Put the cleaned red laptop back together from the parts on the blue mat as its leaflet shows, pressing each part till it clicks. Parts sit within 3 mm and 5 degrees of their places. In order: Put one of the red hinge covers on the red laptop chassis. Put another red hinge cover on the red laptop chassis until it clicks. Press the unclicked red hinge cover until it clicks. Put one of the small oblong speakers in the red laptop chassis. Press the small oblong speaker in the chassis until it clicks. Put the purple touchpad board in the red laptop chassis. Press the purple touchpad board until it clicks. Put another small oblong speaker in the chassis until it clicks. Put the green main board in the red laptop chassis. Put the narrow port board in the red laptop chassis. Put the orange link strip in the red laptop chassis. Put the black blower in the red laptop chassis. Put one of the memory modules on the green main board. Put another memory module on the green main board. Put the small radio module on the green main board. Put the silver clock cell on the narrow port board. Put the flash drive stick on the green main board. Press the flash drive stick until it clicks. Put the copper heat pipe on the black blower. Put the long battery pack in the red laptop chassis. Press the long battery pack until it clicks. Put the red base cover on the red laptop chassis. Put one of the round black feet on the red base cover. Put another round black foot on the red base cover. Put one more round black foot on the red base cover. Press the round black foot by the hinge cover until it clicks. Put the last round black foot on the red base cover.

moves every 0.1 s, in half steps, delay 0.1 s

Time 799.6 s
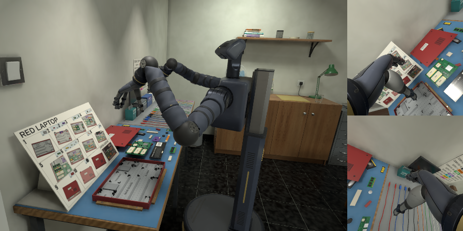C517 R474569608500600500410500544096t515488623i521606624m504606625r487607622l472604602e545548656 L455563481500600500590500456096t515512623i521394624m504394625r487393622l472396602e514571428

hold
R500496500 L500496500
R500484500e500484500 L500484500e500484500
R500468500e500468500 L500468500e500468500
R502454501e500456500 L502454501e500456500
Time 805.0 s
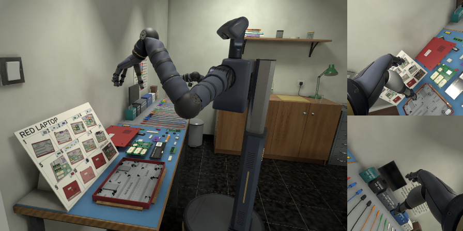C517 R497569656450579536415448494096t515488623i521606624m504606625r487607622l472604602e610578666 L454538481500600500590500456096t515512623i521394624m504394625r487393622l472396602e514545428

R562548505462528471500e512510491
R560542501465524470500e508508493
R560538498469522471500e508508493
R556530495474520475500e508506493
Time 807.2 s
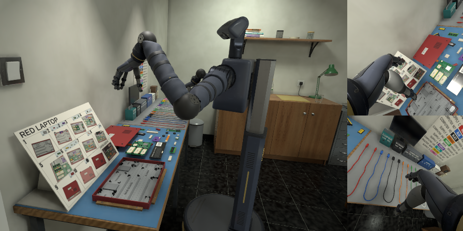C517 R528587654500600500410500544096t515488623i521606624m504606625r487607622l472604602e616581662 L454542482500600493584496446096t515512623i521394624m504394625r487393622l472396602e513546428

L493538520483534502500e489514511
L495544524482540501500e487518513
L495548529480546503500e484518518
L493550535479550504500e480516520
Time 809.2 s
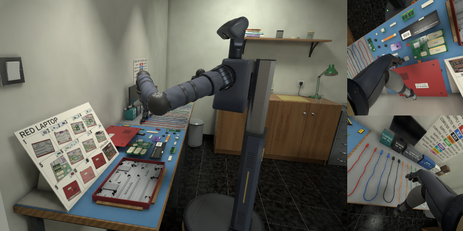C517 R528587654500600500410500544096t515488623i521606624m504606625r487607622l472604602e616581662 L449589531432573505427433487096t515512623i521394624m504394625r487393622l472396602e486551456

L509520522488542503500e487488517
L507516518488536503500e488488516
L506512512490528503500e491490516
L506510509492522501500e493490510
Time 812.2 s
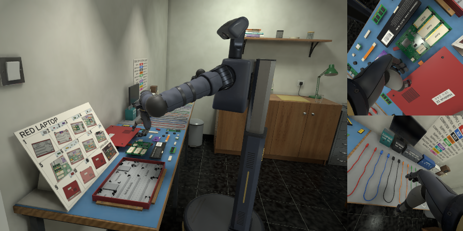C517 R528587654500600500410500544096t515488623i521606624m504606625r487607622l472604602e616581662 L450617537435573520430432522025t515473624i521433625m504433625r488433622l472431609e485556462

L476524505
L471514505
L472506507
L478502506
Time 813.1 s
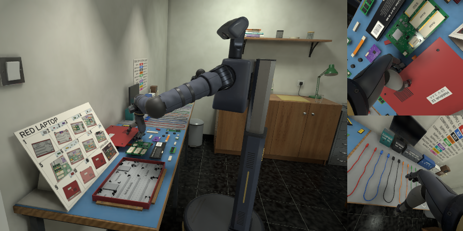C517 R528587654500600500410500544096t515488623i521606624m504606625r487607622l472604602e616581662 L443621538434573520430431521024t515472624i521434626m504434625r488434622l472431609e484558465

Lt500495500i500505500m500505500r500505500l500505500
Lt500495500i500506500m500505500r500505500l500506500
Lt500496500i500506500m500505500r500506500l500506500
Lt500495500i500501500m500505500r500506500l500506500
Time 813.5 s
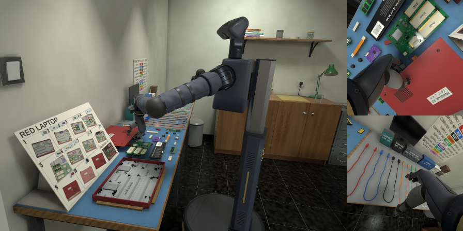C517 R528587654500600500410500544096t515488623i521606624m504606625r487607622l472604602e616581662 L443621538434573520430431521013t515468625i521439626m504440626r487439622l472438609e484558465

Lt500500499m500506500r500501500l501506500
Lm500506500l501500500
Lm500506499
Lt501488497i500506498m500502498r500503499l501502499
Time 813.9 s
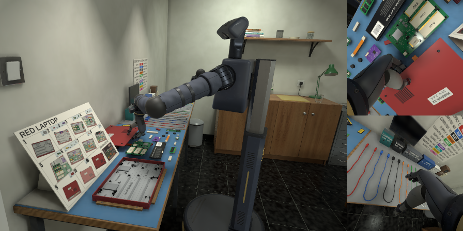C517 R528587654500600500410500544096t515488623i521606624m504606625r487607622l472604602e616581662 L443621538434573520431431521011t515469624i521440626m504447626r487441622l472441610e484558465

Lt503470489i499516494m500505496r501505498
Lt506457478i499523490m501509494r501507497
Lt506456474i499523489m501511493r501507497l501503499
Lm501512493l501504499
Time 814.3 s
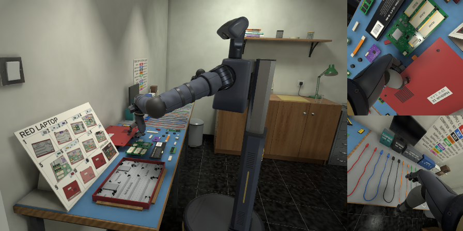C517 R528587654500600500410500544096t515488623i521606624m504606625r487607622l472604602e616581662 L443621538434572521431430521003t515464624i518444624m504447624r488442622l472442609e484558465

Lm500511494
hold
hold
L504502498502498501500
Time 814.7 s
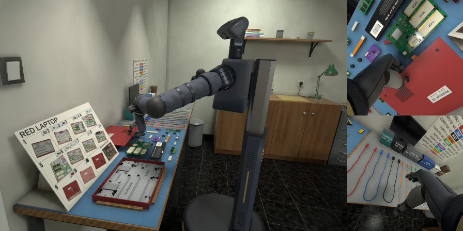C517 R528587654500600500410500544096t515488623i521606624m504606625r487607622l472604602e616581662 L442621538433571521432430521002t515462623i519444624m503447624r488443621l472442609e484558465

L504500498504498508500
L505498496504500511500
L505498496505500514500
L505496496506498515500i501518492l502504499
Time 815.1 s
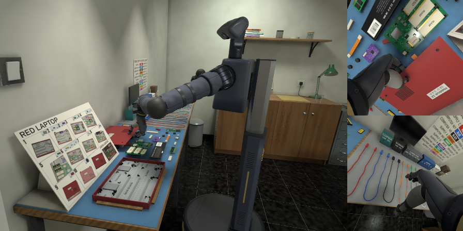C517 R528587654500600500410500544096t515488623i521606624m504606625r487607622l472604602e616581662 L443620538427564523439423520000t515462623i519447623m503448624r488444621l472443609e485558462

L505496496506498515500
L504496498506498515500t506459475i501518492m502511494
L504494498508498516500
L504494498507498518500m502512494
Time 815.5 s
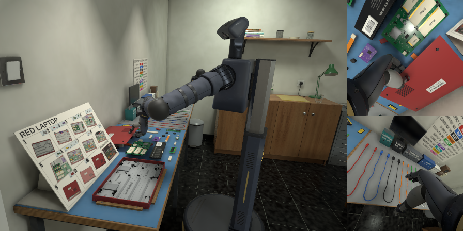C517 R528587654500600500410500544096t515488623i521606624m504606625r487607622l472604602e616581662 L443618538419553526450415516000t515460623i519448623m503448624r488446620l472444609e487558459

L504494498507498518500
L503492500507500518500t506460476i501519491m502513494
L504492498507500518500i501520490m502514493
L506492499507500518500
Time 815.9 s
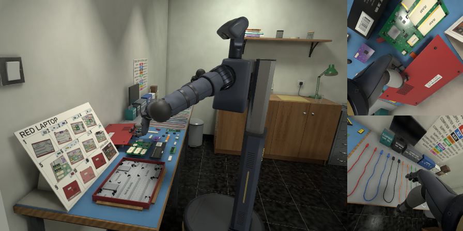C517 R528587654500600500410500544096t515488623i521606624m504606625r487607622l472604602e616581662 L444616538412538527464407511000t516459623i519447624m502449624r488447620l473446608e490559455

L506490499507500518500t505460475i500522489m503514492r500501500
L507490498507500518500
L508488499508500519500
L507488500508500519500t504460475m501514493r500502500l499500500
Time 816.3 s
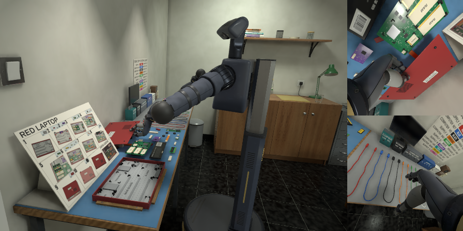C517 R528587654500600500410500544096t515488623i521606624m504606625r487607622l472604602e616581662 L445613538407524529477403507000t516458623i520447624m504449624r488448620l474447608e492560453

L507488500507500518500
L507488498505500519500
L507488498507500520500r500502499
L507486498508500519500
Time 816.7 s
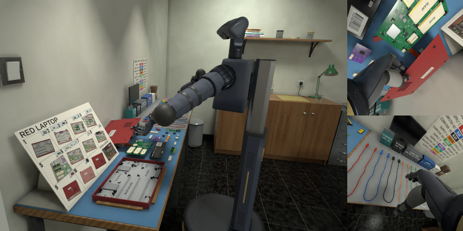C517 R528587654500600500410500544096t515488623i521606624m504606625r487607622l472604602e616581662 L446611538405511530489401503000t517459623i520447624m505450624r488450620l472447608e494562452

L508484499507500518500
L510482497505500519500
L510478497507500520500
L515472497507500520500t502459474m500511494
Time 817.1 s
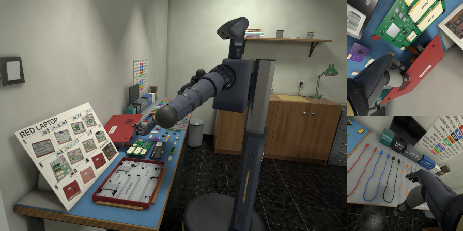C517 R528587654500600500410500544096t515488623i521606624m504606625r487607622l472604602e616581662 L448606537405496530503400498000t517459624i520447624m505451624r488451619l472447608e496563451

L522462497507500520500e504498495
L539448492505500516500
L555436487503500510500t501459474i499520490
L558428484504502511500
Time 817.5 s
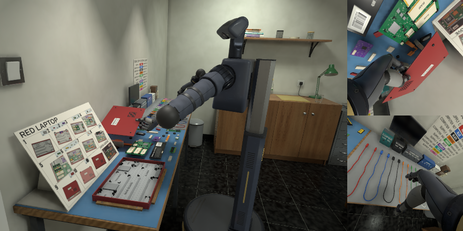C517 R528587654500600500410500544096t515488623i521606624m504606625r487607622l472604602e616581662 L455596536406483530516401495000t518460624i520448624m508450625r488451619l472447608e497563449

L546424482505504516500
L519430482507506523500
L495438484509508527500
L485442483510508530500
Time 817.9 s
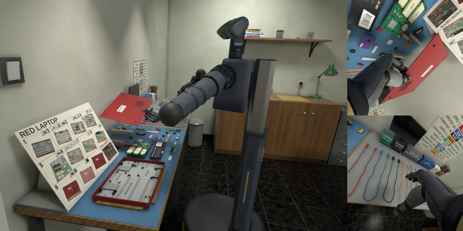C517 R528587654500600500410500544096t515488623i521606624m504606625r487607622l472604602e616581662 L462578532411467533531406489000t518460624i521448624m508450625r488451619l472447608e501557441

L484444485510508530500
L483442487511510528500
L483438487511510528500
L483432487509508527500t500458474i498519491m497513493
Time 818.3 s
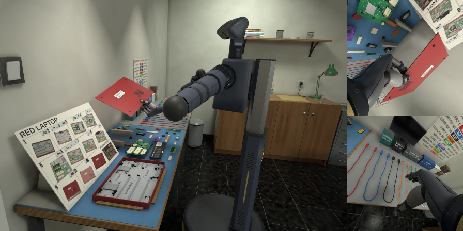C517 R528587654500600500410500544096t515488623i521606624m504606625r487607622l472604602e616581662 L459565529423447535549416479000t518460624i521448624m508450625r488451619l472447608e505549435

L483428487509508527500
L483426487509508527500
L484426488508508526500
L486424489507508523500
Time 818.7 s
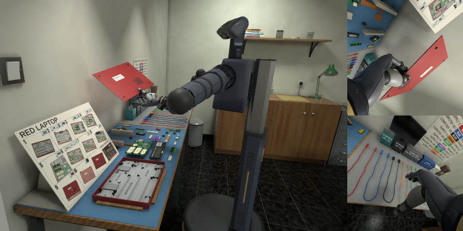C517 R528587654500600500410500544096t515488623i521606624m504606625r487607622l472604602e616581662 L456548526438430536564428471000t517460624i522448624m506450625r488451619l472447608e509540430

L486424489509508522500t501458473i497518491m500512493
L486424489507506520500
L486426489507506520500
L487432490507506520500t501458473m503510495
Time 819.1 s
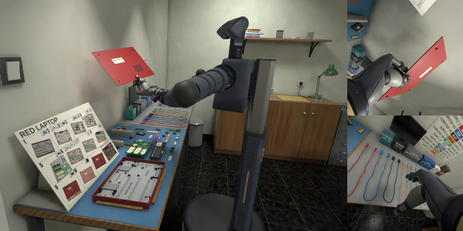C517 R528587654500600500410500544096t515488623i521606624m504606625r487607622l472604602e616581662 L453531523451420535572441464000t517460624i522448625m502451624r488451619l472447608e512534427

L489440492507506518500
L492456494505504514500
L495470496503502510500
L497484498
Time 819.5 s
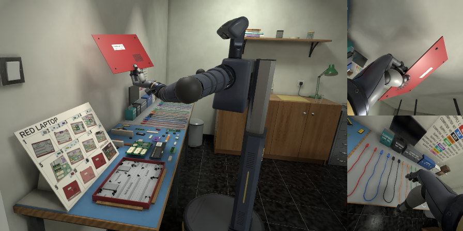C517 R528587654500600500410500544096t515488623i521606624m504606625r487607622l472604602e616581662 L452521522461414534577449460000t517460624i522448625m502450624r488451619l472447608e514531426

hold
hold
Lt500458473m503511494r500501500
hold
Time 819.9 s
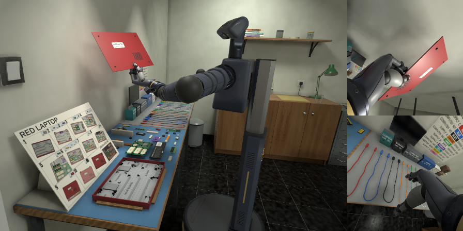C517 R528587654500600500410500544096t515488623i521606624m504606625r487607622l472604602e616581662 L451520522462414534577450460000t517459624i522448625m503450625r488451619l472447608e514531426

hold
Lt499458473r501502499 B500500501
B500500505
B500500511
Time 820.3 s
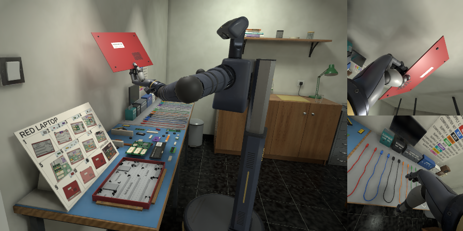C517 R527587654500600500410500543096t515488623i521606624m504606625r487607622l472604602e615581662 L452520521461414533577450461000t517460624i523448624m505450625r489451619l472447608e515531426

B500500517
B500500523
B500500528
R498500499 B500500534
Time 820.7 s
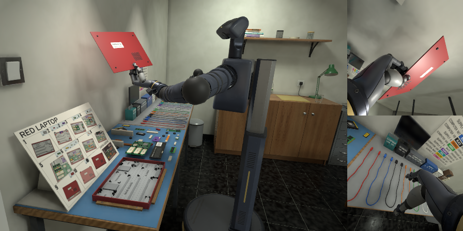C517 R521587650500600500408500538096t515488623i521606624m504606625r487607622l472604602e610581663 L453520513460414531579450465000t517460624i523448624m505450625r489451619l472447608e520531422

L501500498 B500500539
B500500543
L501498498 B500500548
B500500553
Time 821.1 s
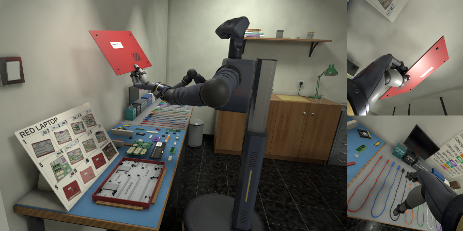C517 R508587640500600500404500527096t515488623i521606624m504606625r487607622l472604602e595581664 L457520496456414526583450475000t517460624i523448624m505450625r489451619l472447608e534531414

B500500557
B500500561
L501500498t498458473m500511494r500503499 B500500565
B500500568
